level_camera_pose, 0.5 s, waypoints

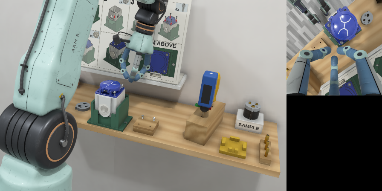R -13 422 953, -21 97 -13, -4 12 99, 16, tips 0 -17 146, 13 8 146, -14 8 146. Base. Camera 591, 3 46 89, 100 -6 0
R497606488479597487496512599016t500500500i500500500m500500500 B500500500

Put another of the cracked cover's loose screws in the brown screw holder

R491607491477597490513513598014t500502501i500501501m500500501
